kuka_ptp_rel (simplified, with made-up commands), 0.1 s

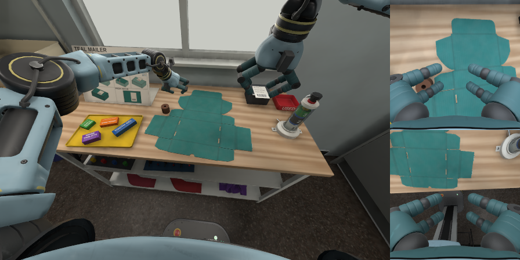R joints 130 37 -101 96 -61 96 -29, 451 -133 310, 9 3 -100, -5 -100 -3, 39, tips 19 -27 112, 19 28 112, -19 28 112, -19 -28 112. L joints 108 23 -124 59 -61 44 -72, 706 147 130, 46 -26 -85, -20 -96 18, 39, tips 19 27 112, 19 -28 112, -19 -28 112, -19 28 112. Torso joints 604. Base. Head 6 50. Camera 131 7 519, 63 6 -77, 10 -100 0

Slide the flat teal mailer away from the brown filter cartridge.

R: PTP_REL {A1 -2.09, A2 -0.33, A3 -0.89, A4 -0.50, A5 -2.76, A6 -3.11, A7 -0.52}
L: PTP_REL {A1 -0.82, A2 -0.45, A3 0.10, A4 -0.78, A5 -0.03, A6 -0.34, A7 -0.25}
L: GRIP(38.4)
